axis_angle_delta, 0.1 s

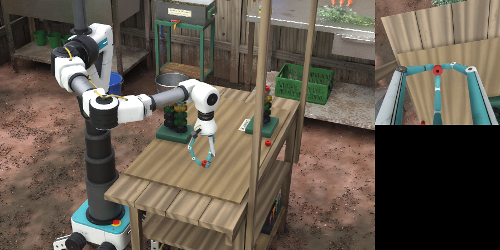R 603 -184 115, 0 -1 -100, -77 63 0, 21, tips 0 -17 199, 15 9 199, -15 9 199. Base. Camera 1214 -1783 1290, -34 79 -51, 92 39 0

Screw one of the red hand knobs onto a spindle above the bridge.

position: -4.1 4.3 2.6; rotation: 0.02 0.01 1.00 11.0; gripper: 0.7; thumb: 0.0 1.2 -0.4; index: -1.5 -0.9 -0.6; middle: 1.5 -1.0 -0.6
base: 0.0 0.0 0.0
